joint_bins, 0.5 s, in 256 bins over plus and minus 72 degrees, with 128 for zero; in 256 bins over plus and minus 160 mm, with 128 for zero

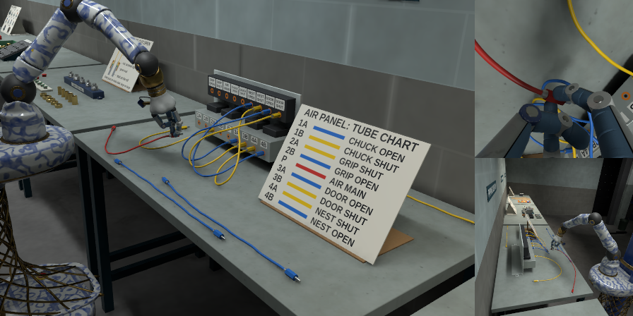R joints 15 33 -42 101 49 48 -76, 455 -349 107, 32 -5 -95, 94 -10 32, 17, tips 0 28 101, 10 2 144, -12 2 145. Torso joints 523. Base. Camera -287 -1720 609, 56 75 -36, 81 -59 2

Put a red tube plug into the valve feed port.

138 163 133 68 128 151 148 28 128 128 128 128 128 128 128 128 128 128 128 128 128
